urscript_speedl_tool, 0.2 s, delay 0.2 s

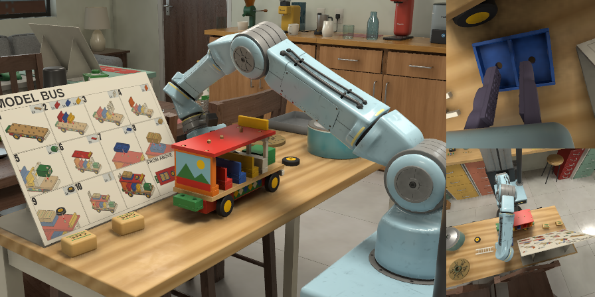R -31 440 1384, 35 85 -39, -74 1 -67, 23. Camera 485, 0 28 96, 100 0 0

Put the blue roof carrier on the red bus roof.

speedl(in_tool([-0.014, -0.008, 0.019, 0.00, 0.00, 0.00]), a=5)
rq_move(210)
